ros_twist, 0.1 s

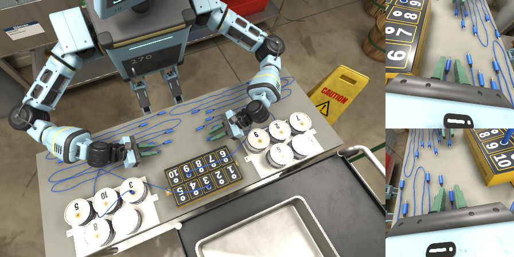R 471 -136 48, 1 82 -58, 100 -2 0, 22. L 501 117 36, -10 -81 -58, -99 13 0, 23. Base. Camera 825 -92 876, -41 15 -90, 37 93 -1

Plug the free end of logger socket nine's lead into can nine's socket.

right_twist: {linear: {x: 0.000, y: 0.000, z: 0.000}, angular: {x: 0.00, y: 0.00, z: 0.00}}
right_gripper: {position: 0.022}
left_twist: {linear: {x: 0.005, y: -0.003, z: -0.055}, angular: {x: 0.00, y: 0.00, z: -0.05}}
left_gripper: {position: 0.023}
cmd_vel: {linear: {x: 0.000, y: 0.000}, angular: {z: 0.00}}
